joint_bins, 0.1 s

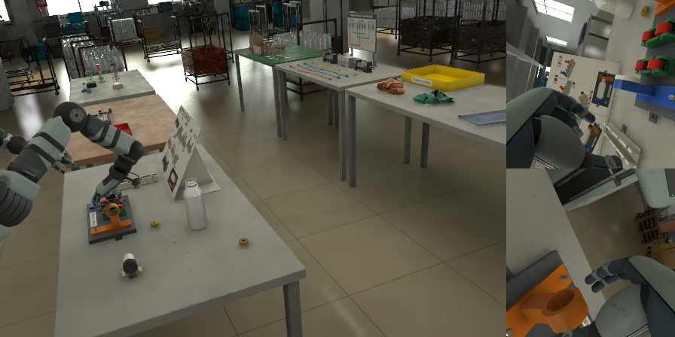R joints 127 -1 -17 91 -69 -49 -113, 440 -142 111, 15 21 -96, -82 58 0, 62, tips 14 0 105, 19 75 105, 4 75 105, -8 34 56. L joints 126 60 50 121 19 7 -100, 524 157 173, 47 -5 -88, -43 86 -28, 30, tips 13 -10 105, 13 -68 105, 5 -36 62, -8 -34 55. Torso joints 666. Base. Camera -460 -1320 794, 78 49 -40, 50 -86 -10

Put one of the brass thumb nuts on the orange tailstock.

128 128 129 127 128 128 129 190 127 130 128 128 128 128 129 127 128 128 128 128 128 128 128 128 128 128 128 96 128 128 128 128 128 128 128 128 128 128 128 128 128 128 128 128
